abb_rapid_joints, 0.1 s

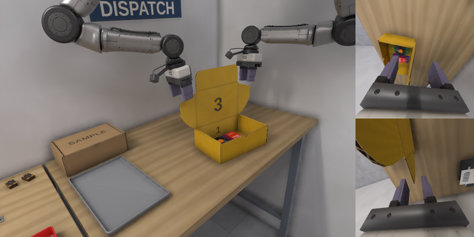R joints 16 32 -66 115 35 -90 -60, 256 -96 1085, -13 8 -99, 78 62 -5, 30. L joints -23 48 -63 132 -3 -72 21, 48 166 1084, 5 -14 -99, 78 62 -5, 69. Torso joints 737. Base. Camera -725 72 1321, 91 14 -39, 12 -99 -6
T_ROB_R: MoveAbsJ [15.6,31.7,-66.0,114.7,35.5,-89.8,-60.1], vmax, fine, tool0;
T_ROB_R: g_MoveTo 30.0;
T_ROB_L: MoveAbsJ [-22.7,47.8,-63.4,132.4,-2.6,-72.2,21.4], vmax, fine, tool0;
T_ROB_L: g_MoveTo 69.4;
Set_torso [737.2];
Set_base [0.0,0.0,0.0];

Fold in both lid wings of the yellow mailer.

T_ROB_R: MoveAbsJ [14.5,32.3,-65.5,115.6,34.2,-89.2,-57.8], vmax, fine, tool0;
T_ROB_R: g_MoveTo 22.1;
T_ROB_L: MoveAbsJ [-23.6,47.0,-63.0,132.4,-4.0,-72.8,23.0], vmax, fine, tool0;
T_ROB_L: g_MoveTo 29.4;
Set_base [-0.2,0.0,0.0];
